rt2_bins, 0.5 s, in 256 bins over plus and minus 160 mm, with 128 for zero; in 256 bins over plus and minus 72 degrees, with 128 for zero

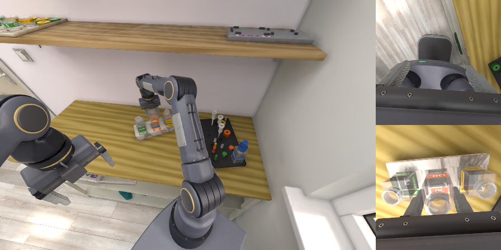R 566 -446 144, 0 0 -100, -52 -85 0, 52. L 308 -25 369, 0 0 -100, 0 -100 0, 110. Base. Head -54 47. Camera 20 -66 729, 40 -55 -74, -81 -59 0

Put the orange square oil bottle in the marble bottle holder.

0 128 128 121 129 129 128 144 128 128 128 128 128 128 0 128 128 128 128 128
